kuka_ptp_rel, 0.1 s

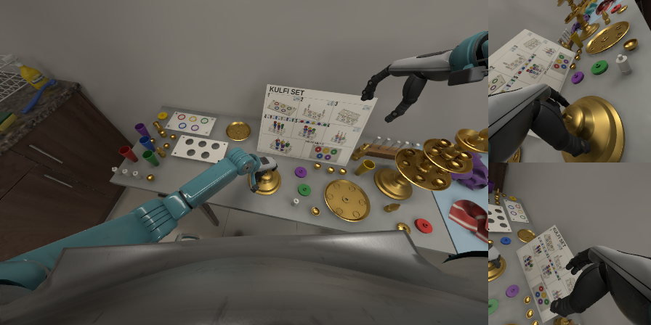R joints 32 61 1 126 68 -98 22, 409 -349 395, 0 0 -100, 98 20 0, 65, tips 15 7 125, 24 87 126, 7 87 125. L joints 29 -1 -55 74 26 -51 -9, 410 -108 47, 4 -3 -100, -50 86 -5, 50, tips 15 -3 125, 15 -91 126, 6 -44 73. Torso joints 440. Base. Head -3 59. Camera 99 -3 662, 52 -3 -85, -5 -100 0

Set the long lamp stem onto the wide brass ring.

R: PTP_REL {A1 -1.57, A2 0.61, A3 1.68, A4 0.12, A5 0.34, A6 0.23, A7 -0.17}
R: GRIP(65.8)
L: PTP_REL {A1 0.11, A2 0.19, A3 0.12, A4 1.32, A5 -0.16, A6 -1.17, A7 0.49}
L: GRIP(50.1)
